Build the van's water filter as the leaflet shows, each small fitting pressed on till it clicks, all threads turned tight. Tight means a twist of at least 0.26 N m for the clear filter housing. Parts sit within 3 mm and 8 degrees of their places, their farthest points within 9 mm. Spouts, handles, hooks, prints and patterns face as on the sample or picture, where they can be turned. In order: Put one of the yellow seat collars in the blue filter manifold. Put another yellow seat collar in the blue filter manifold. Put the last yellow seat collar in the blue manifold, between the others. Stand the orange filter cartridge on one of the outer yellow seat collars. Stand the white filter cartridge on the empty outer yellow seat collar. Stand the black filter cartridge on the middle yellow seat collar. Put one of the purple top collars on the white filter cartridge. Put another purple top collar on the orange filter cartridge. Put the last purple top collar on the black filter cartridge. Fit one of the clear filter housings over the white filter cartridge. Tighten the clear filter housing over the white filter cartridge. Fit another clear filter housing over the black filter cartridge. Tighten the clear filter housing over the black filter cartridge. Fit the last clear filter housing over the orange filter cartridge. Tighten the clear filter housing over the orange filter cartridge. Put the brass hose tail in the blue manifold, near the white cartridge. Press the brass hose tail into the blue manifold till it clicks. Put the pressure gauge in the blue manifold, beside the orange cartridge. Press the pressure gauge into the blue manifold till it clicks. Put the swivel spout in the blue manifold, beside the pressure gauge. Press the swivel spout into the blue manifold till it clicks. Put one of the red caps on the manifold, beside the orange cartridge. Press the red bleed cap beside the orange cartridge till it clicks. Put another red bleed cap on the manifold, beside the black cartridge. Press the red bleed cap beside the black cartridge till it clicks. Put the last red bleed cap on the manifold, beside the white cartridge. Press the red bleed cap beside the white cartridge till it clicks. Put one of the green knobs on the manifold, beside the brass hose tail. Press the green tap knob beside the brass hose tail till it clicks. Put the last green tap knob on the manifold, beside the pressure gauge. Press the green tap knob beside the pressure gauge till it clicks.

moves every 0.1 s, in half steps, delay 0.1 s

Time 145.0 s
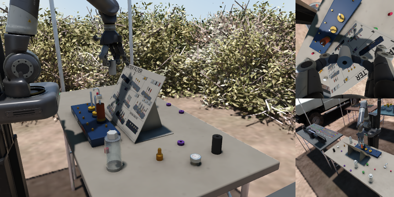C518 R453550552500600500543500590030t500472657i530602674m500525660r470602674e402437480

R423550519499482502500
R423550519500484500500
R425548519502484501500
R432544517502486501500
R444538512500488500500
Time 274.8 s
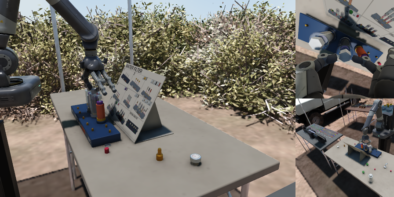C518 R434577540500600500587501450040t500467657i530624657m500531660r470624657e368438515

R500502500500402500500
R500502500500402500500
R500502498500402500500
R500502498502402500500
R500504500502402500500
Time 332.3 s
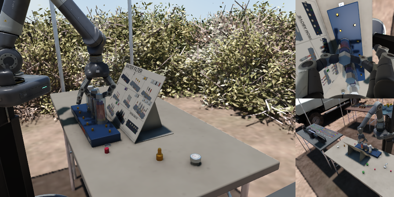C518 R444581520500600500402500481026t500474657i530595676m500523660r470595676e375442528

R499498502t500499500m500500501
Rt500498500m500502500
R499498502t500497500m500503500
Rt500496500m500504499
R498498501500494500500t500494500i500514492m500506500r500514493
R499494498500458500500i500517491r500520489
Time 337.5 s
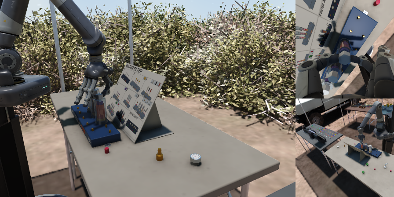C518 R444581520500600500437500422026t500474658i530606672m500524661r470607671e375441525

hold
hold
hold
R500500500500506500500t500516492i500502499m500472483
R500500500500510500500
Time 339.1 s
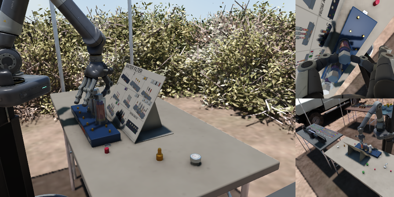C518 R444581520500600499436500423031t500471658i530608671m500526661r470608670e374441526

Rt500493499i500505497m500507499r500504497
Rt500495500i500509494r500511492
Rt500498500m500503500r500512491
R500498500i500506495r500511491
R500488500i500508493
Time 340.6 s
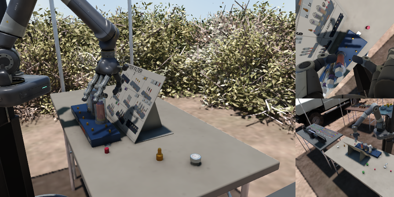C518 R464576500499600499446498416041t500467657i530625657m500531660r470625657e389447524

R563536433498488499500
R563536435498490499500
R563534435498490499500
R563534435499488498500
R565536435499488498500
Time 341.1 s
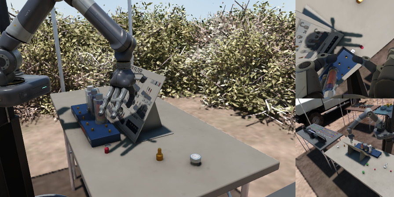C518 R481586482498600497456497410041t500467657i530625657m500531660r470625657e409460518

R565536435498488499500
R563538435498488499500
R562540438498490499500
R562544438498490499500
R561548440499490498500
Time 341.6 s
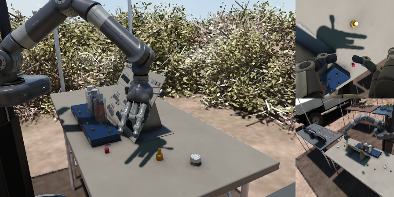C518 R499597464497600496466495406041t500467657i530625657m500531660r470625657e425478507

R559548441499490498500
R553544444498490499500
R546538455498492499500
R532526471499494496500
R520514480499496496500
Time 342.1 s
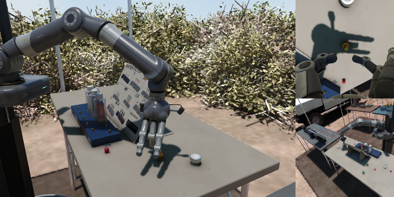C518 R512608451497600495474494403041t500467657i530625657m500531660r470625657e434497496

R510504491
R504502499
hold
hold
R500512500t500501500
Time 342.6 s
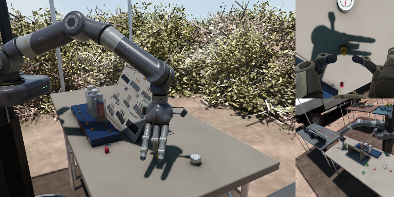C518 R513609450499600494475494403041t500467657i530625657m500531660r470625657e435498495

R502526499t500503499i500498501m500495498r500498502
R502538499t500502501i500501500m500497500r500500501
R502542499t500504499i500498502m500494498r500498502
R500542500t500500501i500501499m500500501r500500499
R500534500t500500501
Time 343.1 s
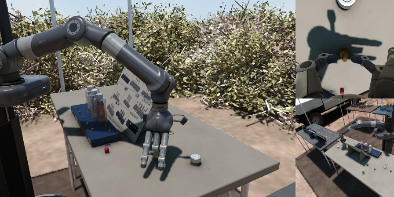C518 R514618450498600495475494403033t500470657i530623658m500526659r470622659e437505494

R500526500t500500501r500504497
R500518500i500501499r500503497
R498510501m500501500r500504496
R500504500
Rr500501499
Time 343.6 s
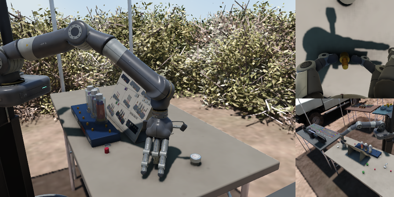C518 R514623450499600494475494403036t500469658i530624657m500529660r470625657e437507494

hold
Rt500505500m500496500
Rt500512500m500488500
Rm500488500
Rt500503498i500498502m500493497r500498502
Rt500507494i500496504m500485490r500494505
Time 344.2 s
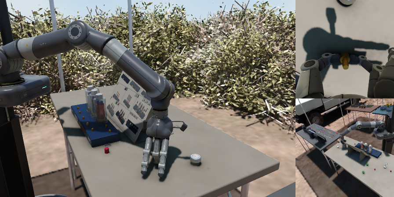C518 R514623450499600494475494403022t500477659i530624657m500522661r470624657e437507494

Rt500514490i500493506m500475483r500493506
R498498501t500516490i500492506m500475484r500492506
R498486501t500518491i500492506m500474485r500492506
R497474505500498500500i500492506r500492506
R493456512500494500500i500492505r500492505
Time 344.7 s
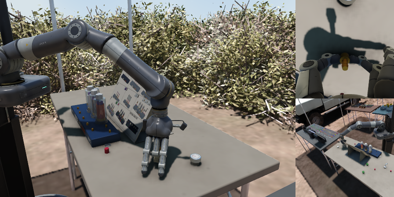C518 R513620450499600494476494403020t500478657i530613666m500521659r470613666e437505494

R485440521500490500500i500492505m500473485r500492505
R474430534500484500500i500492505r500492505
R465428547501478502500i500492505r500492505
R460430552501474502500i500492504r500492504
R457436557501472502500i500492504r500494503
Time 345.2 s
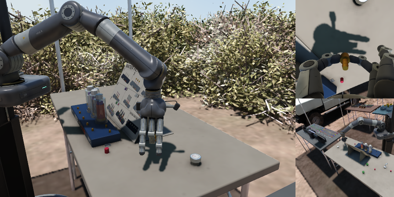C518 R506602460500600494492494400020t500478657i530601673m500521659r470600674e429484502

R452444560501470502500i500494503r500495502
R451450565501470502500
R450460567501468502500
R448466568501468502500
R446470570501468502500
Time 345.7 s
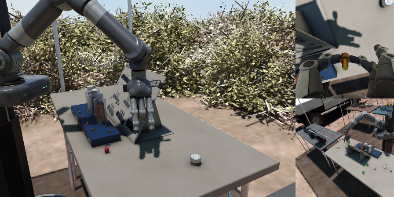C518 R492590478502600495522494403020t500478657i530595676m500521659r470596676e414465510

R447472572501466502500
R446472570501466502500
R448472570501466502500
R448472568501466502500
R446472570501468502500
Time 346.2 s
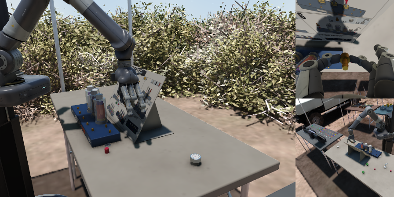C518 R478582498504600495553494415020t500478657i530595676m500521659r470596676e399452515

R446472570501468502500
R446474570501466502500
R448476568501466502500
R448476570500466500500
R446478570500466500500
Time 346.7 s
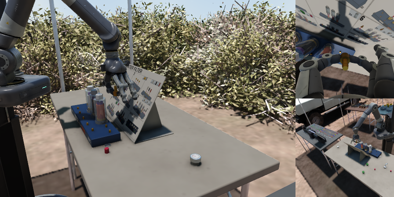C518 R463575517505600496577493437020t500478657i530595676m500521659r470596676e383443518

R446480570501466502500
R447484572501466502500
R446488570501466502500
R446488570501466502500
R445490573501466502500
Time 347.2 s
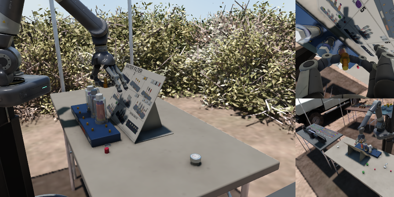C518 R448570537506600498594494465020t500478657i530595676m500521659r470596676e370439518

R445494573501466502500
R446496570501466502500
R446498570500466500500
R447500572502466499500
R446504570502466501500
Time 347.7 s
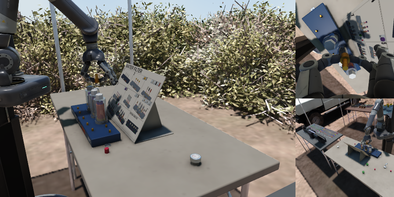C518 R433570557507600500600493498020t500478657i530595676m500521659r470596676e362437519

R448514568501468502500
R452532562501470502500
R455548557501472502500
R461562554502474499500
R463574549502476499500
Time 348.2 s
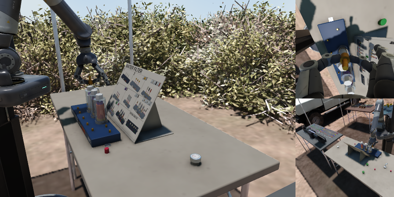C518 R420580574506600501596494527020t500478657i530595676m500521659r470596676e367439526

R464580545502478501500
R468582542502480499500
R474576534502484499500
R480566526502488499500
R488548518502492499500
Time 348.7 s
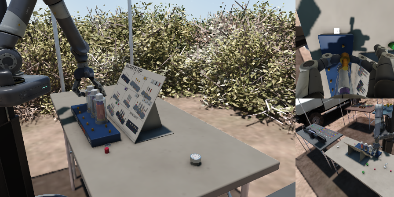C518 R411601585505600502590494543020t500478657i530595676m500521659r470596676e379447541

R494530508500496500500
R498514501
hold
R500500500502500499500
hold
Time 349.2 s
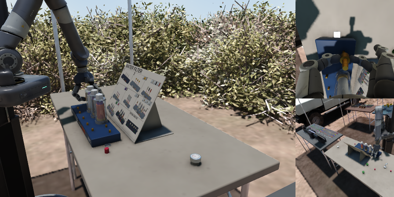C518 R411606586505600503589494545020t500478657i530595676m500521659r470596676e381450545

hold
R498506499
R495514497
R496518499
R500518500
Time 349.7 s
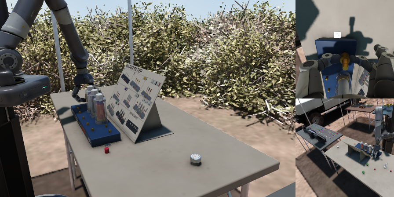C518 R410608586505600503589494545020t500478657i530595676m500521659r470596676e382451547

R500514500
R500512500
R500512500
R500510500
R499506498
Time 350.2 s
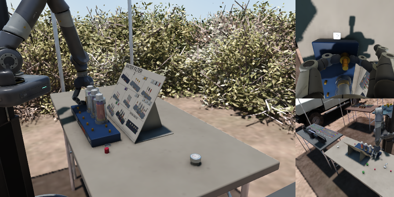C518 R410612586505600503589494545020t500478657i530595676m500521659r470596676e384453550

R499502498
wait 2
R500500500t500509496m500485494
R500502500t500501500m500499500
Rt500498500m500501500
Rt500497499m500502499
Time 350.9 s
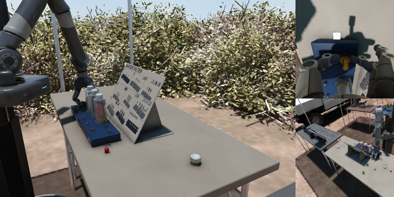C518 R410613586505600503589494545022t500477657i530595676m500522660r470596676e384453550

R500494500t500496500m500502499
R499484498
R499474498
R499468498i500511494r500511494
R500478500498500501500i500517491r500515491
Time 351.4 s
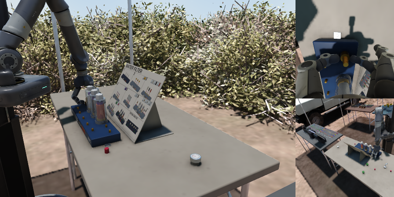C518 R410608586505600503589494545028t500473657i530595676m500525659r470596676e382450546

Ri500519489m500501501r500520488
Ri500516489r500517489
Ri500512491r500513491
R499500498t500504500i500510492m500496500r500509493
Rt500505500m500495500
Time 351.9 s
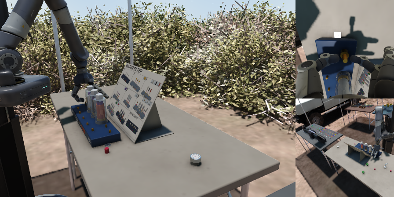C518 R410607586505600502589494545029t500473657i530621661m500525660r470622660e381450546

R500502500m500495500
Rt500503500m500495500
R500502500t500503500m500495500
R500502500m500495500
R500504500t500503500m500495500
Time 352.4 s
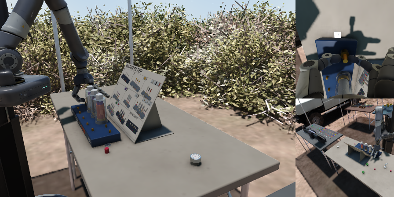C518 R410607586505600502589494545016t500478658i530624657m500518660r470625657e382450546

R499508498t500504500m500501500
R499510498t500504500
R499516498m500501500
R500522500t500503501
R502528499m500501501
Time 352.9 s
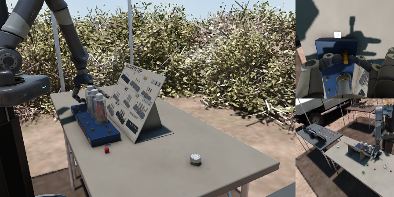C518 R410608586505600503589494545013t500482656i530624657m500519659r470625657e382451547

R502532499m500501502
R502532501t500501503m500502503
R504532501t500495503m500503503
Rt500501501i500498501m500492499r500498502
R504528501t500508498i500495504m500482494r500495505
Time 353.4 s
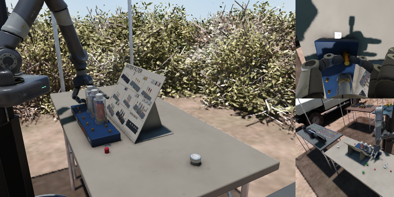C518 R410610586506600503589493545015t500482653i530624657m500521655r470625657e383452548

R502516499t500514497i500492507m500475490r500491508
R502504499t500513497i500493505r500491507
R499494498i500494504m500479491r500492506
R499490498t500513496i500495504m500478489r500492506
R499492498t500515494i500492505m500476487r500492505
